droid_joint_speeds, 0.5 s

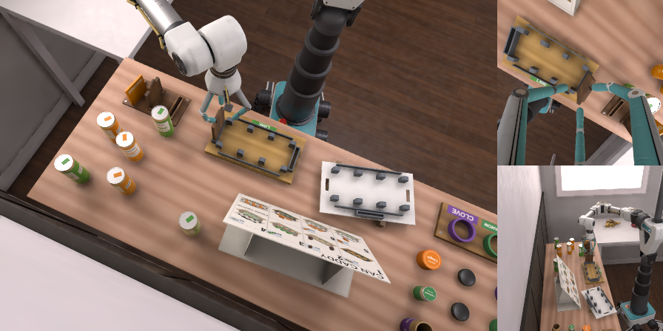R joints 81 68 -81 113 -94 92 -35, 425 -275 162, 0 0 -100, -18 -98 0, 54, tips 0 -34 199, 29 16 199, -29 17 199. Torso joints 425. Base. Camera 871 -183 991, -35 1 -94, -18 98 7

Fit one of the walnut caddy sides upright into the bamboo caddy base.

[-0.07, 0.00, -0.03, -0.01, -0.06, -0.07, -0.01, 0.69, 0.000, 0.000, 0.000, 0.000, 0.000, 0.000, 0.000, 0.000, 0.000, 0.000, 0.000, 0.000, 0.000]
